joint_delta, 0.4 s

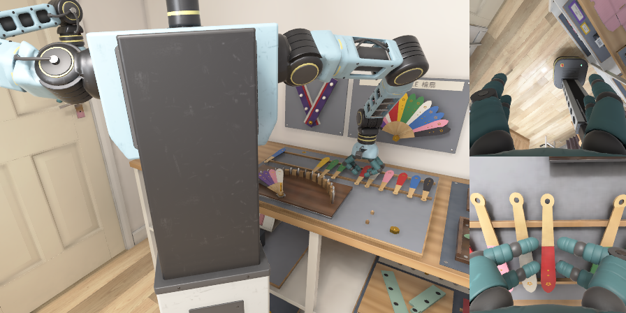R joints 37 88 -80 79 98 -47 -56, 310 -586 803, 0 0 -100, 72 69 0, 20, tips 19 -18 109, 19 19 109, -19 18 109, -19 -18 109. L joints 147 76 -125 123 -69 101 -45, 362 306 1165, 0 0 -100, 0 -100 0, 112, tips 19 66 131, 19 -66 131, -19 -66 131, -19 66 131. Torso joints 768. Base. Camera -574 8 1322, 91 -13 -40, -16 -99 -5

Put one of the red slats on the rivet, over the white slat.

R492482496479509512493489t500507500i500493500m500494500r500506500 B500500500
